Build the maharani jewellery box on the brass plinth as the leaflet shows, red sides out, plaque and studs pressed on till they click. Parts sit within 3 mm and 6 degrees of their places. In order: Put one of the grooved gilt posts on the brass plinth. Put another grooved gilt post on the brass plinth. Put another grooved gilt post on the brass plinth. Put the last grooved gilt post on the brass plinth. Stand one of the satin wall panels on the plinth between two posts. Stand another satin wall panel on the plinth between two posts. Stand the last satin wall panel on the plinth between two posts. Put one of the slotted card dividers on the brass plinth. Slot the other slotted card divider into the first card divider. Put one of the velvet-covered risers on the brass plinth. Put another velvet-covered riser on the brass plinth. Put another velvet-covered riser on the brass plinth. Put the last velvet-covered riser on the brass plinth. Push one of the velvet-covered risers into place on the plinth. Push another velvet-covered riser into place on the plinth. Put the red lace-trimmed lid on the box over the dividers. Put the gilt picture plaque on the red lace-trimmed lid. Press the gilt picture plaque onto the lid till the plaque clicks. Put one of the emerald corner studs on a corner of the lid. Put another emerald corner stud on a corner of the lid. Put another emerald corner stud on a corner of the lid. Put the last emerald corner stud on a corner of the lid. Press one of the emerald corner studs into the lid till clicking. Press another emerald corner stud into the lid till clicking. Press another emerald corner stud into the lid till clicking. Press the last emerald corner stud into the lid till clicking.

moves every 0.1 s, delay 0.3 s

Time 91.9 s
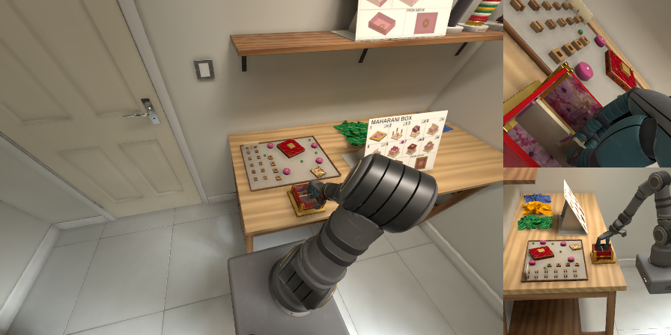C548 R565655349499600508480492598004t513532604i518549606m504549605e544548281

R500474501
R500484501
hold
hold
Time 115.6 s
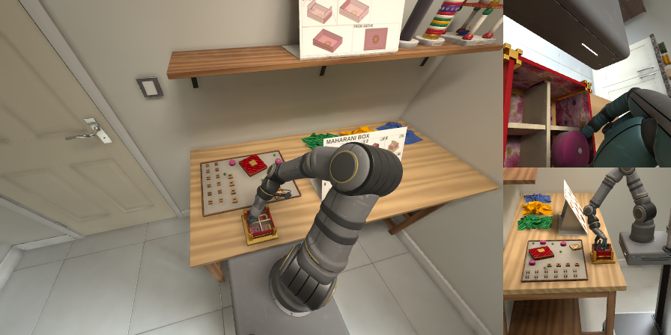C548 R502659326478597514447500415024t513514605i513563606m505538553e549555298

R500491500
R500488500
R501489500
R501493501m500499503
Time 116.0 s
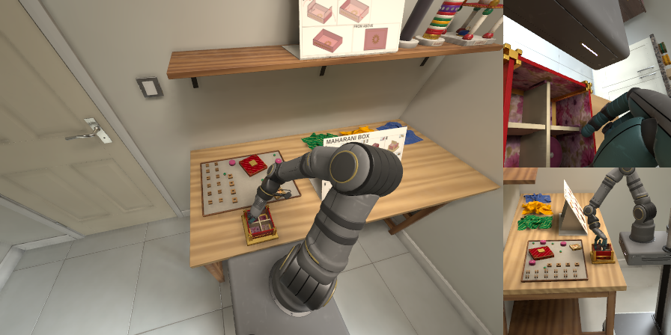C548 R502658326478597514447500415026t513513605i513565605m505538553e548554296

Rt500501500m500500505
R500499501m500500506
Rm500500505
Rm500500504
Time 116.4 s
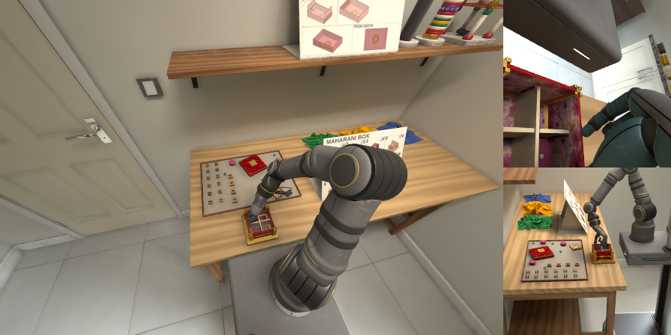C548 R502655326478597514447500415026t513512605i513565605m505537553e547553294

R500499501500501500500t500498500i500503500m500499503
R500498504499506499500t500494500i500507500m500500502
R500497509498513498500i500506500
R499498516497522497500m500500501
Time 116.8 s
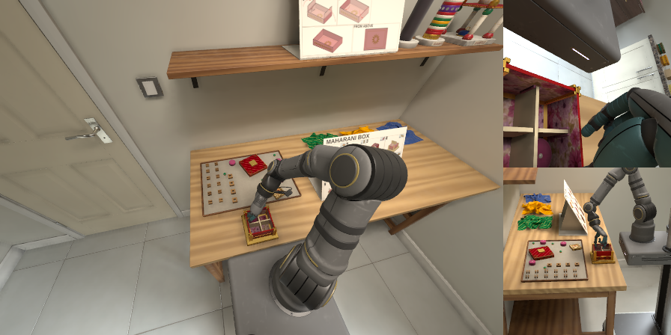C548 R502655326478597514447500415025t513513605i513565605m505537560e547553294

R499498521496529496500
R499499524496534496500
R500499526495536496500
R501500527494537497500
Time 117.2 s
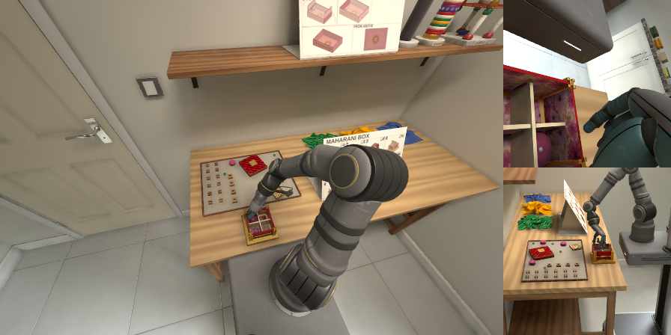C548 R502654329482597515435500424033t513508605i513571606m505537562e546552293

R502500527494538497500
R503500527494538498500
R505499527494537499500
R506499527493537500500
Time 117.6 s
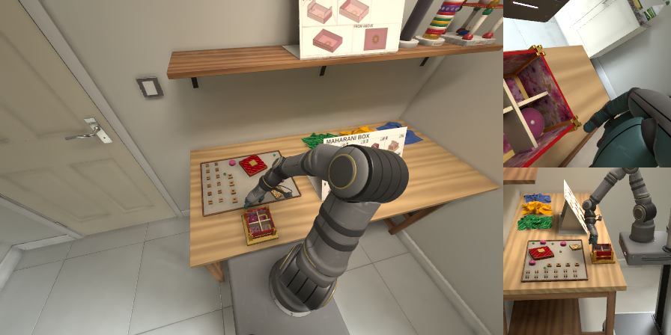C548 R502654338494599513408500460034t513507605i513571605m505537562e546552293

R507500527493537501500
R508500526494537502500
R510500525494537503500
R511500524494537503500
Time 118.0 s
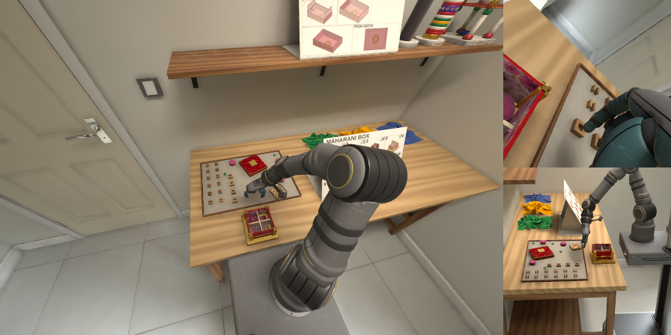C548 R504654348501600506400500507034t513507605i513571605m505537562e545552293

R512500524494537504500
R513500524495537504500
R515500523496538505500
R516500522497538505500
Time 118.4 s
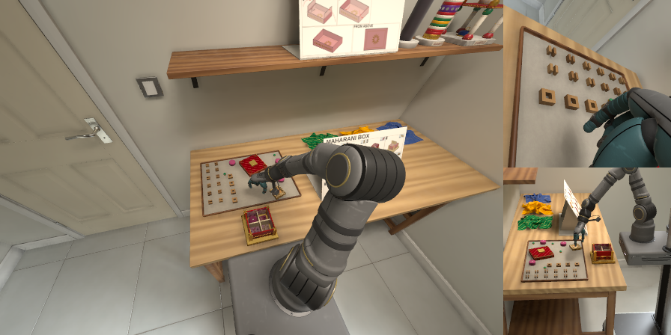C548 R508654358498600496418500557034t513507605i513571605m505537562e544552293

R517502521497537506500
R518504520498537506500
R519508519498537506500
R520509517498537506500
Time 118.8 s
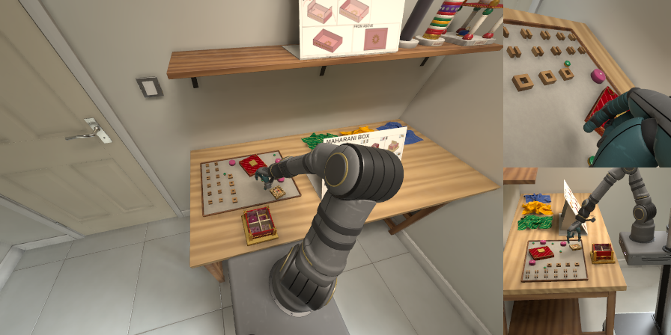C548 R512654365490599494449500586034t513507605i513571605m505537562e544552293

R521508517500537507500e554528508
R521507517502537507500e544528509
R521508516503538507500e531525511
R521509514503537506500e518521513
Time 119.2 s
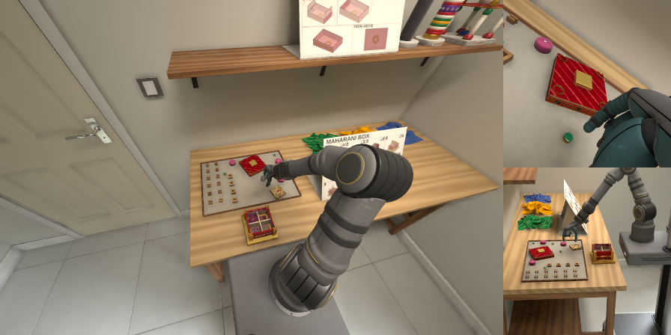C548 R519657372480598498494501600034t513507605i513571605m505537562e553556296

R522510513504537506500e511519515
R523511512504537505500e506518517
R523511511505538505500e502518519
R521511510505536504500e500518520
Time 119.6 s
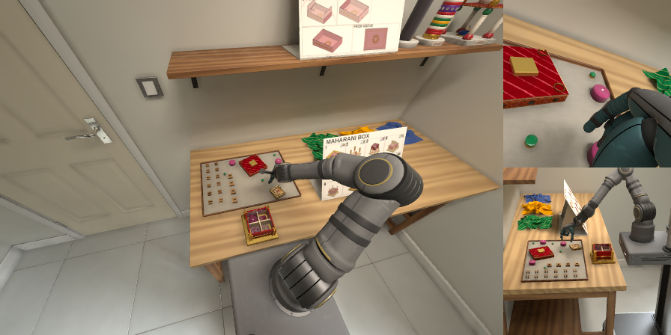C548 R527660378473595514546500589034t513507605i513571605m505537562e567567301

R520510509505534503500e498517519
R516510506504527502500
R511509504503519502500
R506506502502510501500
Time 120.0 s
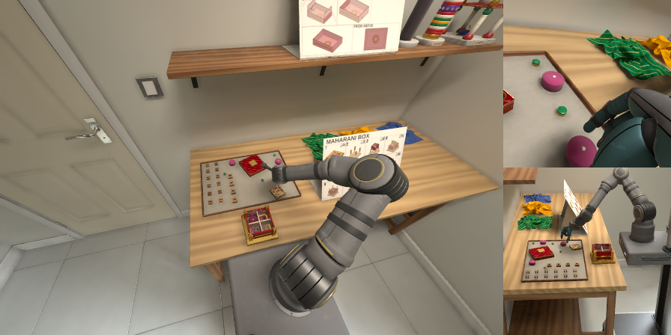C548 R536664383477592531581500559034t513507605i513571605m505537562e568573308

hold
hold
hold
R499506501t500503500i500498500
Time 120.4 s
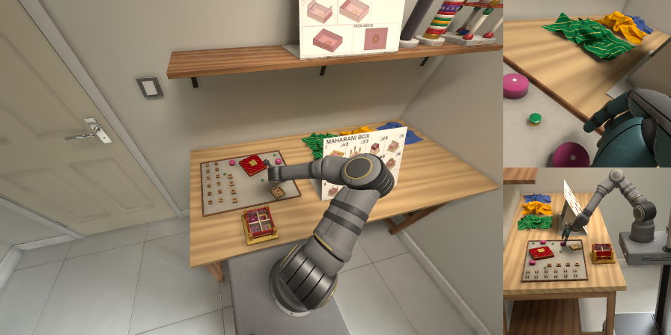C548 R540667384483591539592500539034t513507605i513571605m505537562e567576311

R498512501t500505500i500496500
R499513500i500496500
R499510500t500504500i500495500
R500505500t500504500i500495500
